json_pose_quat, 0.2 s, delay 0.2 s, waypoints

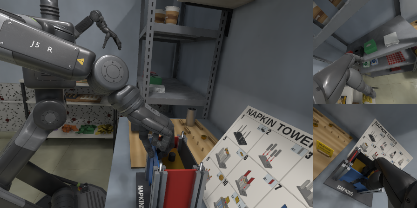R 224 -546 157, 6 -4 -100, 94 -34 6, 1, tips 16 37 124, 24 54 126, 7 53 125, -10 43 55, -22 42 51. L 338 426 400, 0 0 -100, -100 0 0, 96, tips 15 12 123, 21 -106 124, 4 -106 125, -13 -107 122, -28 -104 102. Base. Camera 39 -859 399, 46 83 -30, 88 -46 9
{"right": {"position": [0.224, -0.546, 0.157], "rotation": [0.031, 0.820, 0.572, 0.013], "gripper": 0.001, "thumb": [0.016, 0.037, 0.124], "index": [0.024, 0.054, 0.126], "middle": [0.007, 0.053, 0.125], "ring": [-0.010, 0.043, 0.055], "little": [-0.022, 0.042, 0.051]}, "left": {"position": [0.338, 0.426, 0.400], "rotation": [0.001, -0.708, 0.707, 0.000], "gripper": 0.096, "thumb": [0.015, 0.012, 0.123], "index": [0.021, -0.106, 0.124], "middle": [0.004, -0.106, 0.125], "ring": [-0.013, -0.107, 0.122], "little": [-0.028, -0.104, 0.102]}, "base": [0.000, 0.000, 0.000]}

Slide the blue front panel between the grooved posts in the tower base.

{"right": {"position": [0.225, -0.545, 0.188], "rotation": [0.035, 0.820, 0.572, 0.007], "gripper": 0.004, "thumb": [0.016, 0.036, 0.124], "index": [0.024, 0.057, 0.125], "middle": [0.007, 0.057, 0.125], "ring": [-0.011, 0.043, 0.056]}, "left": {"position": [0.338, 0.425, 0.400], "rotation": [-0.001, -0.707, 0.707, 0.000]}}
